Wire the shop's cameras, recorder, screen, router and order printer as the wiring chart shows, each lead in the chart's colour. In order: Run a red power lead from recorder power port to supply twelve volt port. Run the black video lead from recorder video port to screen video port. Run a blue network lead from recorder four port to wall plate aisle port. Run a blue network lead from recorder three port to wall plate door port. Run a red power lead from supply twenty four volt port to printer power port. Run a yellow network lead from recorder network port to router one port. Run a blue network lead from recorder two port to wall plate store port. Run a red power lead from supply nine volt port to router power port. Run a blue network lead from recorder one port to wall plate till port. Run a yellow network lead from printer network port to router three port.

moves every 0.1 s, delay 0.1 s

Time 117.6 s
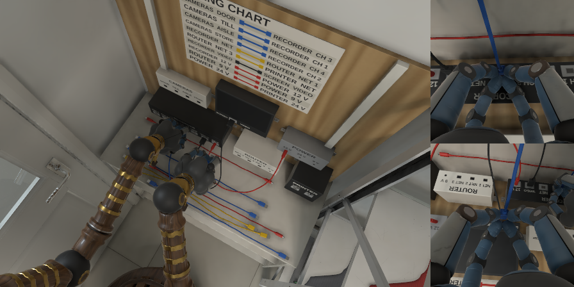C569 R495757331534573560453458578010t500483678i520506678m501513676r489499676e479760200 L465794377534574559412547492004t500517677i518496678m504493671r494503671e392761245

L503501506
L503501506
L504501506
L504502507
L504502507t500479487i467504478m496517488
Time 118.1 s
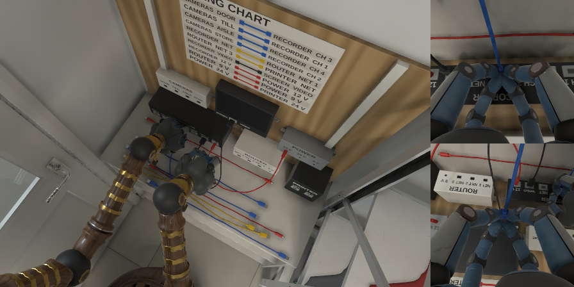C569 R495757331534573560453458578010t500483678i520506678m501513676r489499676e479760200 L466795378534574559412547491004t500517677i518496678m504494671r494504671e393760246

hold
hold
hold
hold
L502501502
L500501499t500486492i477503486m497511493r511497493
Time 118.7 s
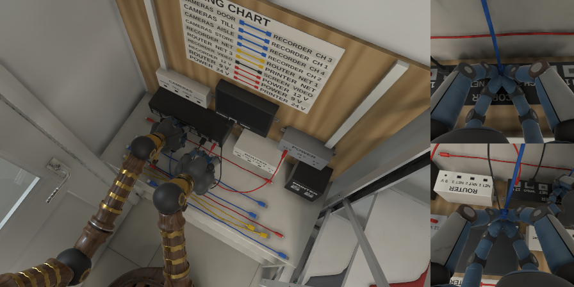C569 R495757331534573560453458578010t500483678i520506678m501513676r489499676e479760200 L466795378534574559412547492004t500517677i518496678m504494671r494504671e394760247

Lt500495498i492501496m499504498r504499498
Lt500501500i500501500m500500499r499500500
Lt500501500i501501500m500499500
Lt500502499i501501499m500499499r499500499
Lt500502500i502501500m500498500r498500500
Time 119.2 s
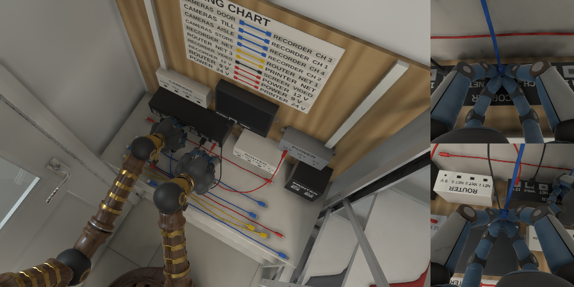C569 R495757332534573560453458578010t500483678i520506678m501513676r489499676e479760200 L466795379534573559412547492008t500519678i521495679m504492671r493504671e393761246

Lt500502500i501501500
Lt500501500i501501500r497499501
L499499497t500502500i502500500m500498500r496499501
L495494491t500505500i504502500m498491503r486497504
L490489483500499499500t500505500i504503500m497488505r484497506
L483487476500498499500t500503501m497488506r488497506
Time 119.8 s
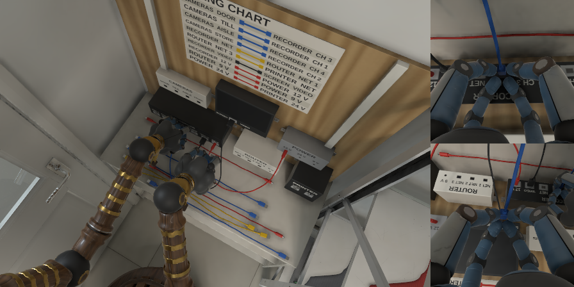C569 R495757332534573560453458578010t500483678i520506678m501513676r489499676e479760200 L465793376534573559412547492020t500525677i524497678m503485673r484502673e392761245

L476487471i502502500m498492504r493499504
Ri494497498 L469489467500499500500m498495503r497499502
R498499500 L464492466
R491498504 L463492465m499498501
R482498509 L462492465501499499500
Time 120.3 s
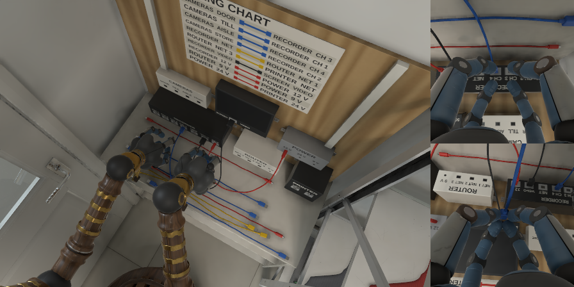C569 R494757332534573560453458578010t500483678i520506679m501513676r489499676e479760200 L449788359533573560413548490032t500527679i527500678m500475679r474500678e378765231

R474497513 L462493465r499500500
R468497516 L464493468e467498471
R463495519 L473493481
R460496520 L483494494
R460496521i492496496m499499500r501501499 L489496501
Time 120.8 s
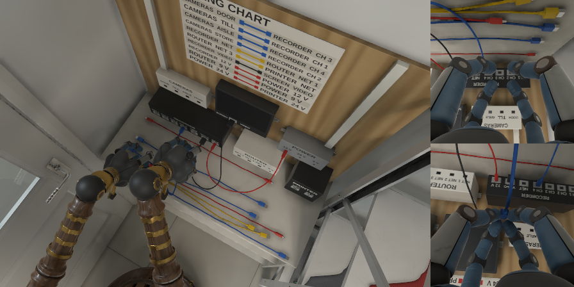C569 R477755341534572560453458578010t500483678i520506679m501513676r489499676e475756209 L431784344533572561414549489033t500527679i527500678m500474679r474500678e361765214

R462496523 L494496502500499500500
R466496526 L497497501
R471497529500499501500t500505498i491496496m499497499r502501499
R483498532t500506497i490496495m499496498r504501498
R496500533t500507496i489496494m499495497r505501497
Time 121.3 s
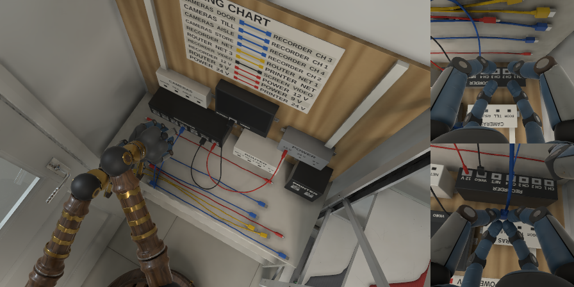C569 R458754356534573559453459578009t500483678i519507678m501512676r489499675e468747224 L429783345533572562414549489033t500527679i527500678m500474679r473500678e361765214

R508502532t500508495i488495493m499494496r506501496
R514502531t500508495i486494493m499493496r507501496
R517503530i487494493
R518503528
R516502524
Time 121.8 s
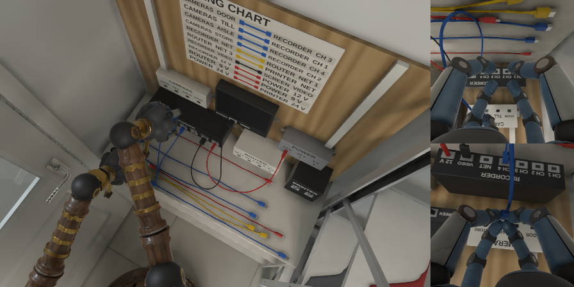C569 R463756375534573559453459578007t500484678i518507678m501511675r491499674e468738237 L429783345533572562414549489033t500527679i527500678m500474679r473500678e361765214

R513501518
R508500509
hold
Rt500507497i489493495m499496498r504501498
Rt500505498i492493496m499498499r501501499
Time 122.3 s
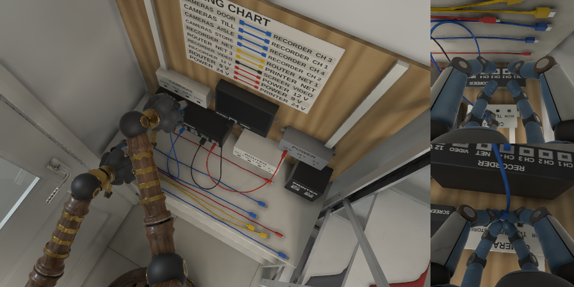C569 R467757382534573559453459578007t500484678i518507678m501511675r491499674e469733243 L429783345533572562414549489033t500527679i527500678m500474679r473500678e361765213

L500499499
Rt500506497
Rt500505497i493493497m499500500r500502500
Rt500503498i495493498m499501501r499502501
R501498500t500504498i494493497m499501500
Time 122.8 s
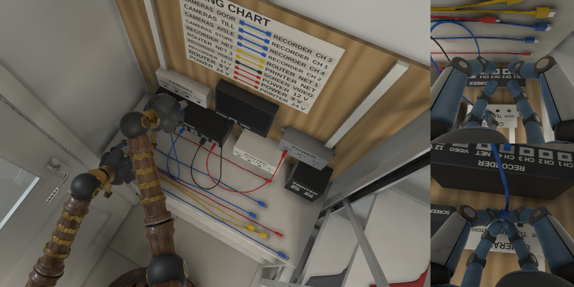C569 R467757382533573560453458578009t500483678i519507678m501511675r490499675e469733243 L429783346533572562414549488033t500527679i527500678m500474679r473500678e361765214

R505497505500498499500i493494496m499499499r501501499
R509495511500497498500r501501499
R509496512
R507497510500499500500
R505499505i493495497
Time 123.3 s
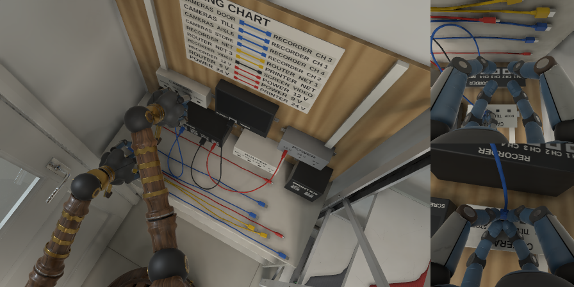C569 R470756388533573560450460576010t500483679i519506678m501512675r489499675e471730246 L429783346533572562414549489033t500527679i527500678m500474679r473500678e361765214

R503498502
R502498502500500500500
R502498502
hold
Rt499507497i491495496m499497499r503501499
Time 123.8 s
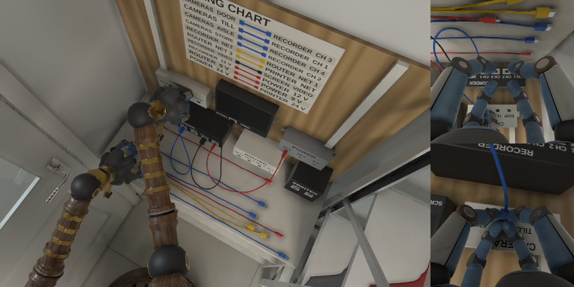C569 R471756390533573560449460576010t500483679i519506678m501512675r489499675e471728248 L428783345533572562414549489033t500527679i527500678m500474679r473500678e361765213

Rt499508496i489495495m499495498r505501498
Rt499509495i487495494m499494497r506501497
Rt499510494i485495492m499492495r508501495
Rt499512493i483494490m499490493r510501494
Rt499518488i473494482m498481486r519501486
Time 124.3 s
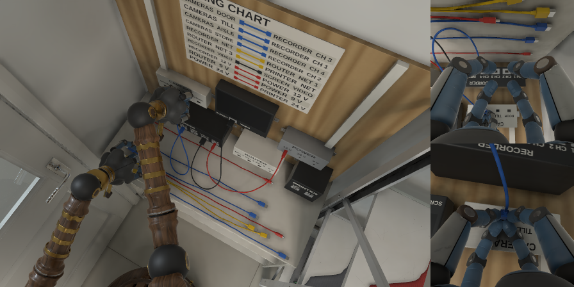C569 R471756390533573560449460576007t500484678i518507678m502510675r492498674e471728248 L429783345533572562414549489033t500527679i527500678m500474679r473500678e361765214

Rt499522486i469493479m498477483r522502483
R502500501m498477483
R503500502t499521486
Rt499521486
hold
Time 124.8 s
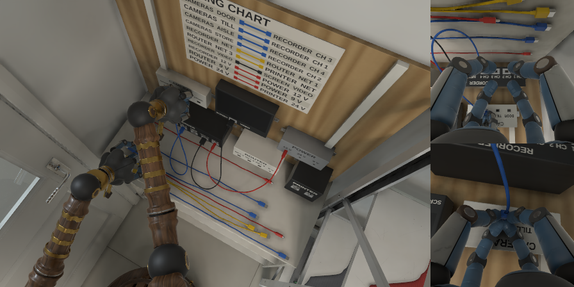C569 R471756390533573560449460576006t500485677i517507677m502510674r494498672e471727248 L428782345533572562414549489033t500527679i527500678m500474679r473500678e361765214

hold
hold
hold
R502500500
R503501501
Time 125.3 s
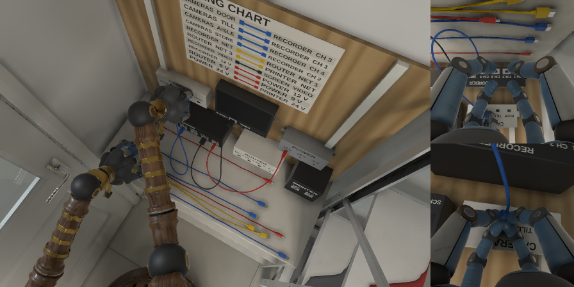C569 R471756390533573560449460576006t500485677i517507677m502510674r495498672e471727248 L429783345533572562414549489033t500527679i527500678m500474679r473500678e361765214

R503501502t499521486i471491480
R504502503
R505502504
R505503505
R506504506
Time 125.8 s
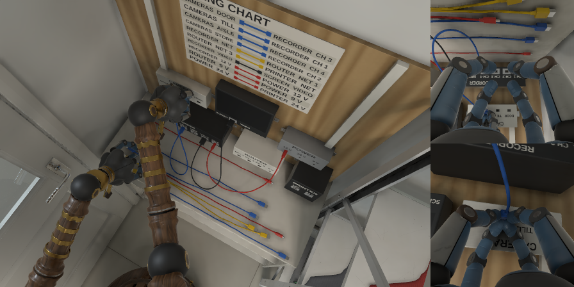C569 R472756391533573560449460576006t500485677i517507677m502510674r495498672e471726249 L428782345533572562414549489033t500527679i527500678m500474679r473500678e361765214

R506504506i470493479
R505504506
R505504504
R505504504
hold
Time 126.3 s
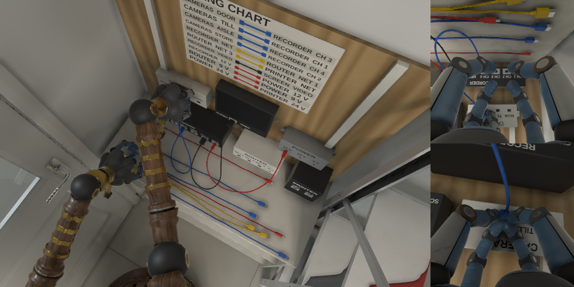C569 R472756392533573560449460576006t500484677i517507677m502509674r495497672e471725250 L428782345533572562414549489033t500527679i527500678m500474679r473500678e361765214

hold
R503504501t500518489i475493484m498482488r514503490
R502504499t500512493i482496490m498488493r509502494
R502504499t500504498i494498497m500496498r503501498
Rt500499500i501500500m501500500r500500499
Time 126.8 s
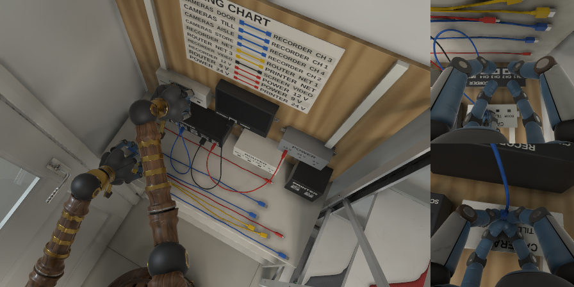C569 R472756392533573560449460576007t500484678i517507677m502510674r494497672e471726250 L429783346533572562414549489033t500527679i527500678m500474679r473500678e361765214

R502503499t500499500m500501500r499500500
Rt500499500i501499500m500501500r499500500
Rt500498499i502499499m500502499r498500500
Rt500497499i503499499m500503499r496500500
Rt500497500r495500501
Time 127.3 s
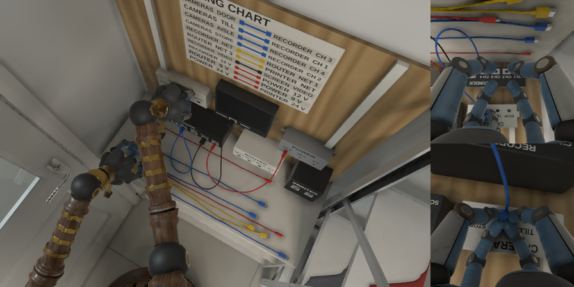C569 R472757392533572560449460576013t500480677i520507677m502513674r493497671e471726249 L429783346533572562414549489033t500527679i527500678m500474679r473500678e361765214

Ri502499500r494500501
Ri500500501r494500502
R501499498i499500500r494500503
R498494491501502502500t500501500 L501499499
R493489482502504504500i499500500r494501504
R489488471502504504500r499501501
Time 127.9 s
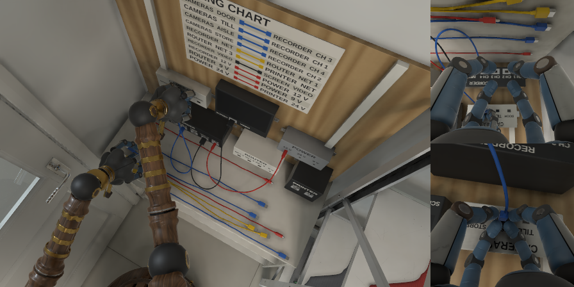C569 R472756391533572560451459577017t500478678i522507677m502515674r488497672e471727248 L429783346533572562414549489033t500527679i527500678m500474679r473500678e361765214

R487489462502504503500t500499501i501497501m499504503r496501503
R487493454502504503500t500498501i502495501m498507504r493502503e493526472
R489496449502503502500t500501501i500494502m498506505r494502505
R494500447501503501500t500504500i497496501m499501502r498502503
R501502447501503501500t500505500m499498501r501501502
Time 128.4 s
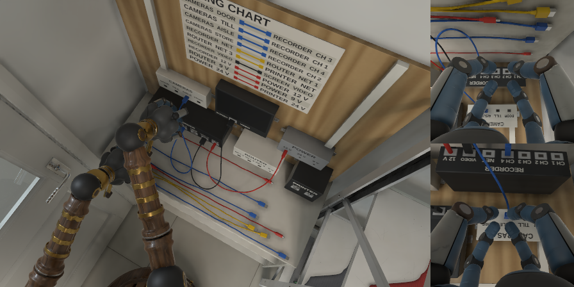C569 R465751369532572562459452577023t500478679i523502678m501520678r481499677e469741233 L429783345533572562414549489033t500527679i527500678m500474679r473500678e361765214

R508505448t500505500i494500500m500495500r504500500
R514507448t500504500i495500500r505500500 Lt500498500i498500500m500503500r502500500
R518509450499501500500t500505500i495500500m500495500r505500500 Lt500496500i496500500m500505500r504500500
R521511451t500505500i494500500m500495500r505500500 Lt500496500m500505500
R524514454t500505500i494500500m500495500r505500500 Lt500496500i496500500m500505499r504500500
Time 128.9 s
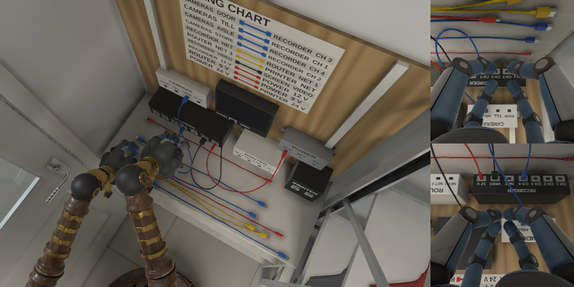C569 R470754341532572562461450578011t500486679i516500679m500516679r485500679e472755211 L429783346533572561414549489029t500525679i525500678m500476679r475500679e361765214

R528516456t500505500i494500500m500495500r506500500 Lt500496500i496500500m500505499r504500500
R531519460t500506500i493500499m500494500r506500500 Lt500496500i496500500m500505500r504500500
R533522464t500505499m500493499r507500499 Lt500496500i496500500r505500500
R536524467t500506497i491499496m500493496r508499496 Lt500496500i496500500m500504500r505500500
R537526470501500499500t500507496i490499495m500492495r509499495 Lt500496500i495500500m500505500r505500500
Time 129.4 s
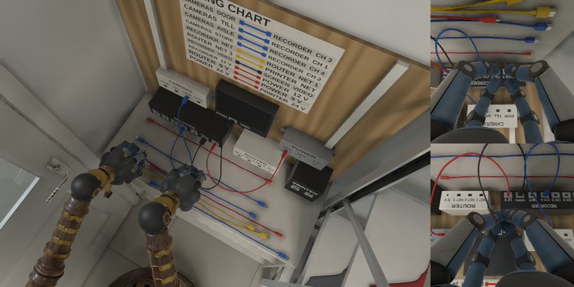C569 R486764319532572561461451578003t500490681i512501682m500512681r488501682e477764185 L429783346533572562414549489016t500518679i520500679m500483679r481500679e361765214

R537527473m500492496r509499495 Lt500496500i495500500m500505500r505500500
R538526474t500507497i489500495m500491496r510499495 Lt500495500i495500500m500505500r505500500
R538526475i490500495r510500495 Lt500495500i495500500m500506500r505500500
R538527476m500492496r509500496 L500500500t500495500i495500500m500506500r506500500
R538529480501501500500t500505497i492500496m500493496r508500496 L498506507t500494500i494500499m500506499r507500499
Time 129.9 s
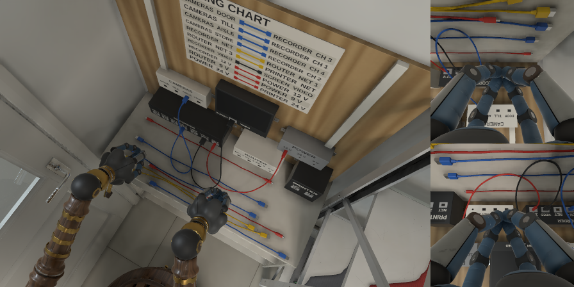C569 R507779305533571562461451578002t500490681i511501682m500511681r489501681e479766164 L429783345533572562414549489004t500512679i514500680m500488680r487500680e361765214

R536530485 L496512515501500499500t500496499m500504498r505500498
R532530497501500499500m499493496 L494517522502500499500t500494497i491500496m500510495r510500495
R527529509t500506496i492500495m499492496 L494521527502500499500t500493496i490500495
R521527521501500499500r508500495 L495523531502500499500r510500495
R518524527i491501495m500492495r509500495 L497523533502500499500t500494497
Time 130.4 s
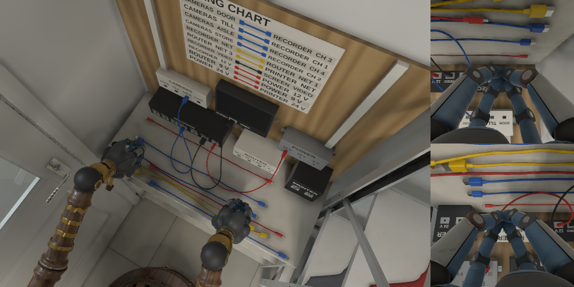C569 R526796301533570563461450577002t500490680i511501681m500512681r489501681e479765157 L427790355533570563414550489001t500510680i512500681m500490681r488500681e364765218

R515517528501500500500 L499520531502500499500
R513511526r508501496 L503516528i492501496m501509495
R512507524501500499500t500505497 L507513526r509500495
R512504522t500507496i489500494m500489494r511500494 L510511525t500495497
R512502523501500500500t500511494i483500491m500484491r516500491 L513509525
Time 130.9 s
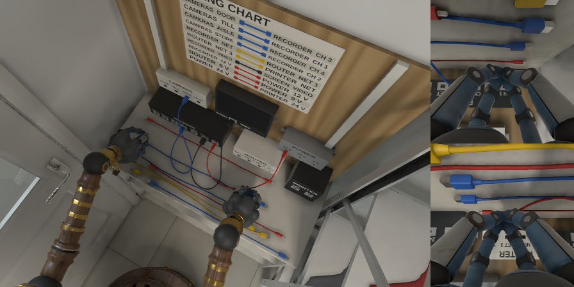C569 R535805316534569563460449577002t500491680i511501681m500512680r489501681e481765171 L428801373535569564415552491001t500510680i512500681m500490681r488500681e373765228

R512500523501500500500t500513493i481500490m500482490r518500489 L514508524m501508495
R512500521i481500490 L512507521
R510500517r518499490 L509505516
R505499509501500500500i481499489m500482490 L505502508t500495497i493501496r508499496
Ri480499489r519499489 L502499501
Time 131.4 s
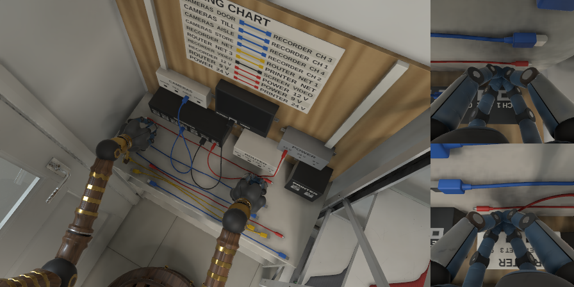C569 R542807328534569564460449576000t500491680i510501681m500511680r489501680e484764184 L434806386535569564415552491001t500510680i512500681m500490680r488500681e383763240

Rr519499489 L500498498m502508496
Rt500513493
Li493502496r507499496
Rt500513493
Lt500496497m501507496
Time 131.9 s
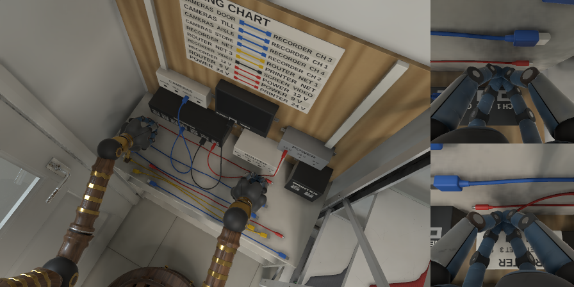C569 R542807329534568565460448576000t500491680i510501681m500511680r489501681e484764184 L434806386535568564415552491001t500510680i512500680m501490681r489500681e383763240

R499499500
hold
Lm501507496
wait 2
Li494501496r506499496
hold
Lm502506496
hold
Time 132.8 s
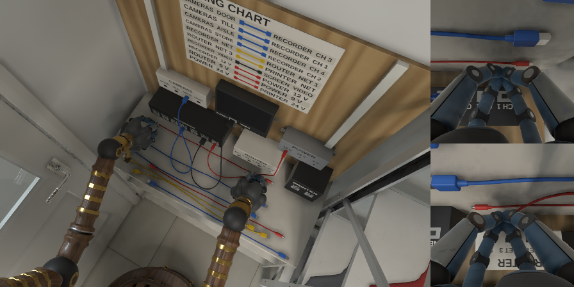C569 R542807329534568565460448576000t500491680i510501681m500511680r489501681e484764185 L434807386534568564415552491001t500511679i513501680m501490680r488500680e383763240

hold
hold
Lm501506497
hold
hold
Lt500496498i494502497
Lr506499497
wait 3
Lt500497498
R500499497 L501499500501500500500t500497498
R502499489 L503503504502500499500t500497498i495501497
R504498480499500500500 L505507509503500498500t500496498m500505497r505499497
R508498474 L506507511503499498500
R513499471 L506507510503499499500
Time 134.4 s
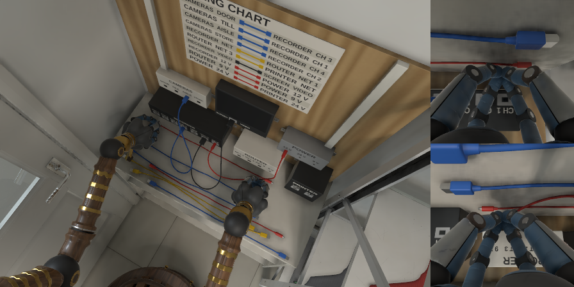C569 R543806324534569564460449576000t500491680i510501681m500511680r489501681e484764181 L436809390536566566416553492001t500511679i513501679m501490680r488500680e384763241

R521500474 L505505507502500499500
R527501480 L503502506502500499500
R530502490 L503502505t500495497i492501496m500510498r508499496
R530503500 L503503504501500499500t500491494i486500492m500516494r514500492
R522503513501500499500 L502503503t500489494i484500491m500519492r517500491
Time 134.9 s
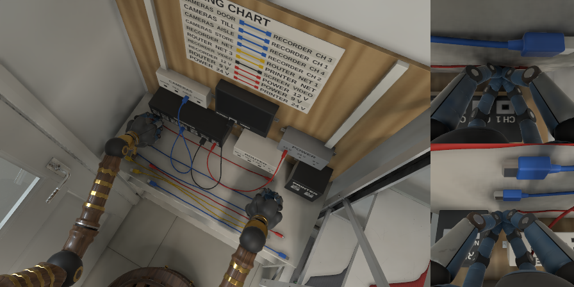C569 R556807314534569564460449576000t500491680i510501681m500511680r489501681e484765175 L439811394536563568417555494000t500510679i512501679m501490681r488500680e386762245

R511504521502500499500t500512493i482499489m500483490r518499490 L501503502i484500492m500519491
R498503523502500499500t500506496i490500494m500491495r510500495 L499502500499500501500t500489495i484500492r517499491
R488501521t500505497i492500495m499492496r508500496 L498502498497500502500m500519490
R480500517501500499500t500507496i488500494m500490495r511500494 L498502496497500502500t500488494i484500491
R477500514t500512494i483500491m500484491r517500491 L497502495496500502500r518500490
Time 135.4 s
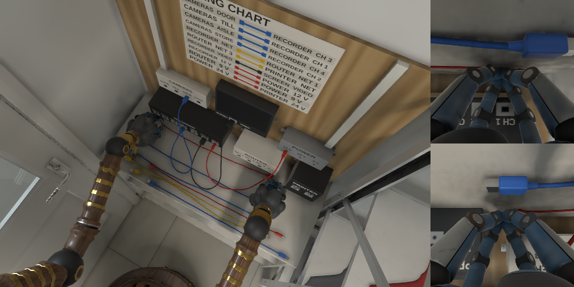C569 R558809325535567566459448575002t500490680i511501681m500512681r489501681e487763185 L439812394536564568416554493000t500509679i511500679m500491683r489500680e387762245

R477500513t500513493i480500489m500482489r519500489 L497501494496500503500m500520489
R477500513501500499500t500513493i480499489r519499489 L497501493496500503500i484501491
R479500511m500482490 L497501494495500503500i483501491m500521489r519501490
R483500509m500482490 L497501495494500503500
R491499505 L497501495494500503500
